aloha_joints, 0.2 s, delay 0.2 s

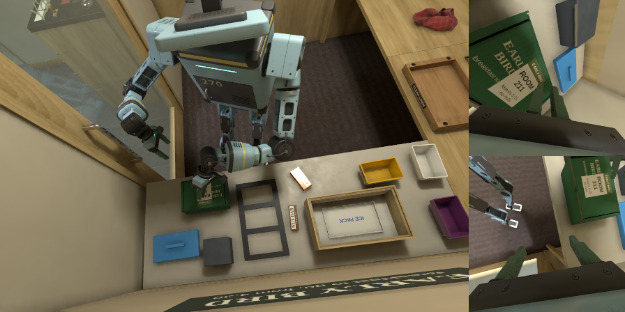R joints 37 46 -25 121 73 -96 110, 382 -222 174, 6 40 -92, 88 41 23, 86. L joints 56 13 -60 96 16 -82 -40, 539 10 140, 63 -13 -77, 75 -15 64, 15. Torso joints 506. Base. Camera 696 366 1182, -33 -24 -91, -31 94 -13
[0.977, 0.219, -1.047, 1.677, 0.273, -1.430, -0.690, 0.14, 0.648, 0.802, -0.442, 2.107, 1.281, -1.683, 1.925, 0.78, 0.506, 0.000, 0.000, 0.000]

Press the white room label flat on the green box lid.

[0.973, 0.193, -1.060, 1.805, 0.252, -1.571, -0.641, 0.54, 0.647, 0.802, -0.441, 2.108, 1.281, -1.683, 1.925, 0.78, 0.506, 0.000, 0.000, 0.000]
